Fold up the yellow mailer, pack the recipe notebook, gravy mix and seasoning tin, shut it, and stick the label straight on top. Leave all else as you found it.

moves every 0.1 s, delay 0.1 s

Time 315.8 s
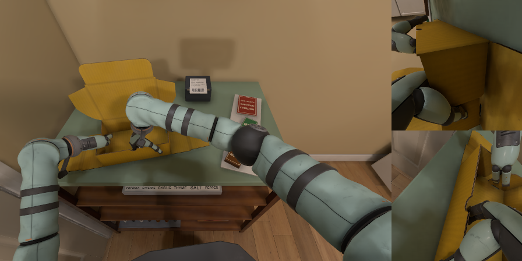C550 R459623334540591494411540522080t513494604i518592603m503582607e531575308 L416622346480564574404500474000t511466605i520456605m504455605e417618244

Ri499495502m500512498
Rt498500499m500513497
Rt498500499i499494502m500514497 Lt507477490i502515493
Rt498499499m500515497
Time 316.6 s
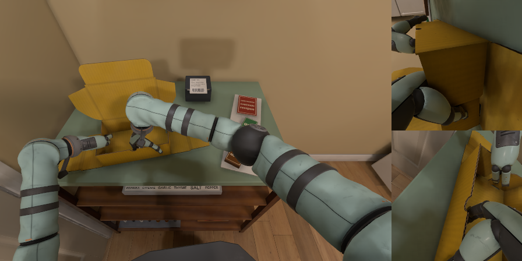C550 R459623334540592494411540522081t513493603i518591603m503587604e531575308 L416622346480564574404500473000t511466605i520456605m504455605e417618244

Rt498502501i499492503m500515498 L499507502t505486495i497508497
R503508501i500494502m501515498 L500509504m500503499e506502502
Rt498501500i500499501 L500511505t505487495i499508497
Rt498500499i501504499 L500510504t505488496i499507497m500503499
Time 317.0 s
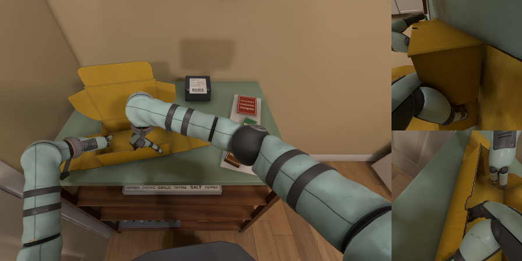C550 R459623334540591495411540523079t513495604i517584606m503590604e530575309 L415624346479564574404500472000t511466605i518455606m503455605e418619245

Ri501505498 Lt503488496
R502507502
R504503502498501496500t500499500i500503499m500514499 Lt503488496
R506495502498504497500t501498500 Li500506498
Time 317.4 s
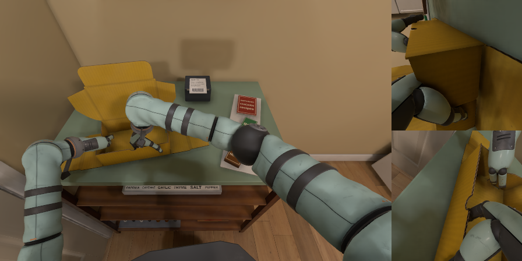C550 R459623334541591494412541523081t512495603i518586605m504591604e530575309 L415624346479565573404500472000t510466605i517456605m503455605e418619245

R508484503499507498500t501496500
R509471504500512501500t501496500m499503499
R511462504502516505500m499491502 L499506502
R519464507504518506500m500488502
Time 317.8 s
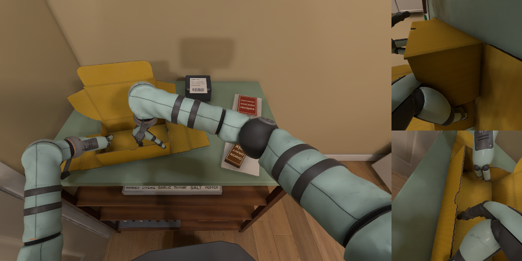C550 R463614334538592489415539535081t513490603i518589604m504602604e535572310 L416625346479566573404500472000t511466605i518455605m503455605e419618244

R530472513506518506500m500490501
R539483520507518506500
R546492525508518505500
R550501525507517504500
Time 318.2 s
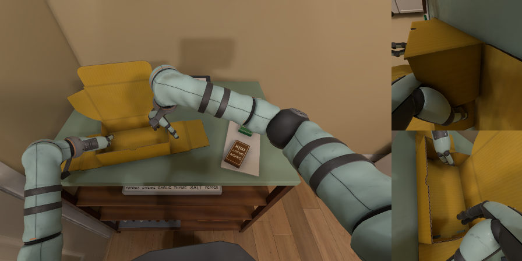C550 R477604342525596490425526561081t513490603i518589604m504590605e551569315 L416625346479566572404500472000t511466605i518455605m503455605e418618244

R551508522507516504500
R551514519506515505500
R551518516505514505500
R547520514504513505500
